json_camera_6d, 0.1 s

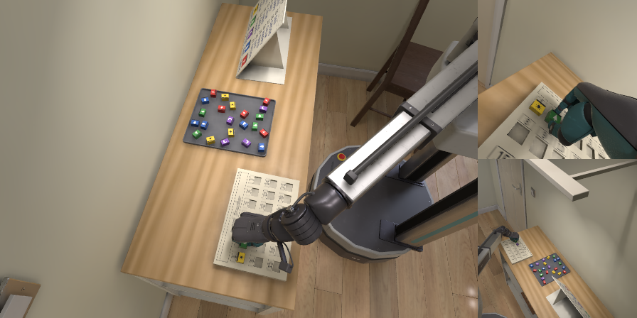R 18 229 806, -2 48 88, -98 -18 7, 0, tips 16 36 121, 15 66 122, 7 33 70, -8 28 64, -17 31 57. Base. Camera 855, 1 -49 -87
{"arm": {"position": [0.018, 0.229, 0.806], "rotation": [-0.193, 0.858, -0.476, -0.981, -0.180, 0.072], "gripper": 0.000, "thumb": [0.016, 0.036, 0.121], "index": [0.015, 0.066, 0.122], "middle": [0.007, 0.033, 0.070], "ring": [-0.008, 0.028, 0.064], "little": [-0.017, 0.031, 0.057]}, "base": [0.000, 0.000, 0.000]}

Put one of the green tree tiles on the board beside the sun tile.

{"arm": {"position": [0.018, 0.230, 0.810], "rotation": [-0.193, 0.858, -0.476, -0.981, -0.181, 0.072], "gripper": 0.000, "thumb": [0.016, 0.035, 0.121], "index": [0.015, 0.067, 0.122], "middle": [0.007, 0.033, 0.070], "ring": [-0.009, 0.028, 0.064], "little": [-0.018, 0.031, 0.056]}, "base": [0.000, 0.000, 0.000]}
